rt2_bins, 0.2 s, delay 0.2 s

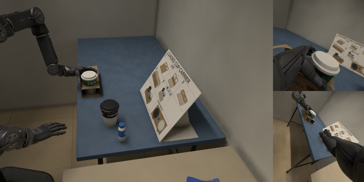R 390 -60 877, 8 19 -98, 39 90 21, 25, tips 47 87 63, 23 120 81, 4 129 85, -15 122 81, -33 101 74. L 385 459 854, 84 -42 -35, -49 -86 -16, 81, tips 12 24 95, 17 -104 94, 3 -101 98, -11 -101 96, -24 -99 77. Base. Camera 792 -603 1550, -10 81 -57, 99 15 4

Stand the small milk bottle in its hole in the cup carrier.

0 128 128 128 128 128 128 174 128 128 128 128 128 128 128 128 128 128 128 128 128 128 128 125 130 130 128 128 128 0 128 128 128 128 128 128 128 128 128 128 128 128 128 128 128 128 128 128
